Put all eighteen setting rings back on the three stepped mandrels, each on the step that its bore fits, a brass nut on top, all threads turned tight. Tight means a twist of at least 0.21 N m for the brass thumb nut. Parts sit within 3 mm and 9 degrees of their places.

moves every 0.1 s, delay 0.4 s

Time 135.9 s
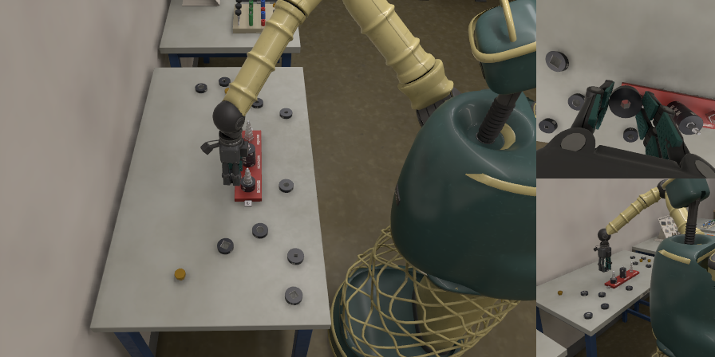C551 R478752472500600499506501600048e549626540

R512501546501497500500e525507533
R509507534
R505508520
R502504508
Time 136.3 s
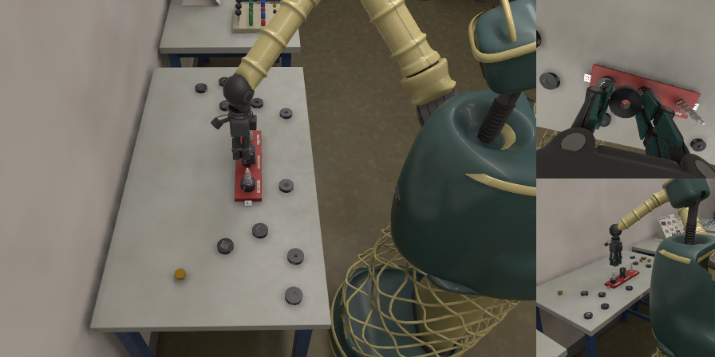C551 R484748494499600499499501600048e563627559

hold
R500499499
hold
hold
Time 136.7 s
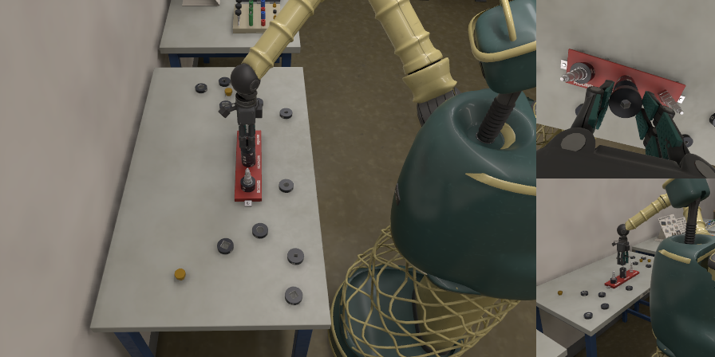C551 R487751504500600500498500600048e567629565

R500508499500499500500
R499517498
R499518498
R500513499e493507501
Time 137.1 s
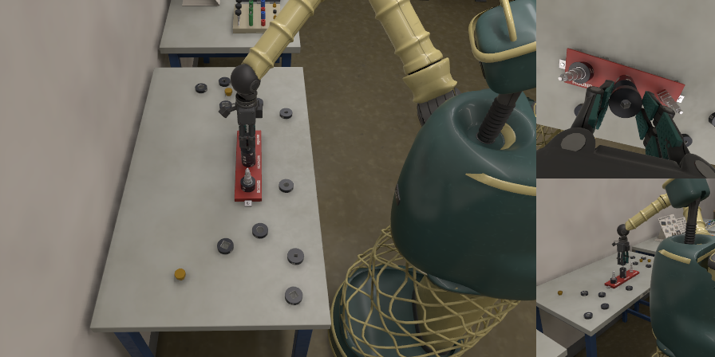C551 R487751504500600500498500600048e567629565

R501510500e495507502
R500512500
hold
R500502500
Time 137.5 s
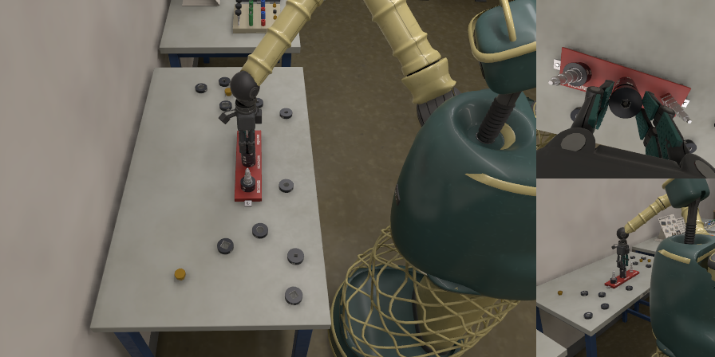C551 R487757503500600500497500600048e564631564

hold
hold
R500503500500500500518
hold
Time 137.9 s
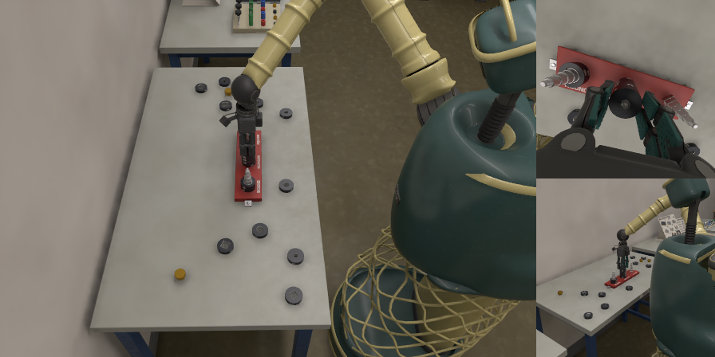C551 R487760503500600500497500600048e562633564

hold
hold
R500492499
R500482499
R497473504
